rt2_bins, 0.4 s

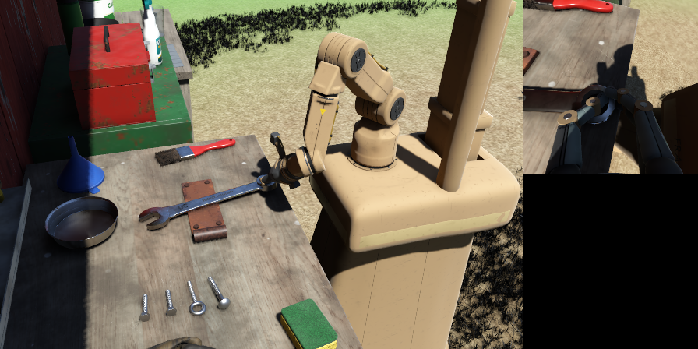R 297 -41 908, 12 -74 -66, -96 -26 11, 0, tips 0 -10 120, 10 -1 121, -10 7 123. Camera 585 923 1612, -21 -79 -57, -97 26 0

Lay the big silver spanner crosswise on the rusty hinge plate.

0 138 146 126 128 129 109 255 128 128 128 128 129 129 128 127 127
